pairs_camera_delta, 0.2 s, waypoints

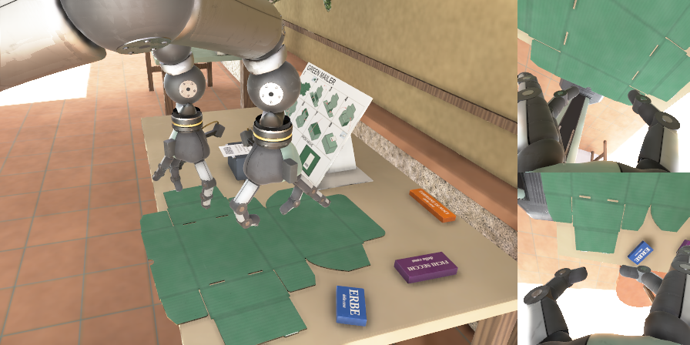R 19 78 736, -1 87 50, 84 -26 48, 44, tips 0 -32 129, 23 102 130, 0 29 130, -23 102 130. L -142 42 912, -2 89 46, 71 34 -62, 75, tips 0 47 145, 23 -98 133, 0 -45 147, -23 -98 133. Base. Camera 631, 1 -88 -47

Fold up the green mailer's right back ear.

R: position x=+10 y=+10 z=+17 rotation rx=+0.4 ry=-7.7 rz=-4.7 thumb thumb_x=+0 thumb_y=+0 thumb_z=+0 index index_x=+0 index_y=+1 index_z=-1 middle middle_x=+0 middle_y=+0 middle_z=+0 ring ring_x=+0 ring_y=+1 ring_z=-1 | L: position x=+0 y=-13 z=+42 rotation rx=+0.1 ry=-7.6 rz=-3.9 grip=+1 thumb thumb_x=+0 thumb_y=+0 thumb_z=+0 index index_x=+0 index_y=-4 index_z=-4 middle middle_x=+0 middle_y=-1 middle_z=+0 ring ring_x=+0 ring_y=-4 ring_z=-4 | base forward=+0 left=+0 turn_left=+0.0
